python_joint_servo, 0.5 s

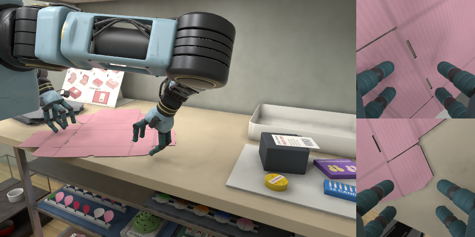R joints 74 87 -98 121 -75 55 -66, 358 -249 898, 1 50 -87, 0 -87 -50, 50, tips 19 -33 131, 19 33 131, -19 34 131, -19 -33 131. L joints 64 68 -88 127 -94 53 -36, 358 123 897, 0 -50 -87, 1 -87 50, 50, tips 19 33 131, 19 -33 131, -19 -33 131, -19 33 131. Torso joints 725. Base. Camera -232 -636 1223, 85 40 -33, 43 -90 1
right.servo_j([1.297, 1.511, -1.710, 2.115, -1.304, 0.953, -1.160])
right.gripper.move(0.050)
right.move_thumb(0.019, -0.033, 0.131)
right.move_index(0.019, 0.033, 0.131)
right.move_middle(-0.019, 0.034, 0.131)
right.move_ring(-0.019, -0.033, 0.131)
left.servo_j([1.125, 1.180, -1.536, 2.209, -1.633, 0.927, -0.630])
left.gripper.move(0.050)
left.move_thumb(0.019, 0.033, 0.131)
left.move_index(0.019, -0.033, 0.131)
left.move_middle(-0.019, -0.033, 0.131)
left.move_ring(-0.019, 0.033, 0.131)
torso.move(0.725)
base.move(0.000, 0.000, 0.000)

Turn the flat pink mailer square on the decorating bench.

right.servo_j([1.428, 0.964, -1.718, 1.875, -1.605, 1.226, -1.006])
left.servo_j([1.201, 0.984, -1.579, 2.294, -1.924, 1.299, 0.095])
left.move_middle(-0.019, -0.034, 0.132)
left.move_ring(-0.019, 0.034, 0.132)
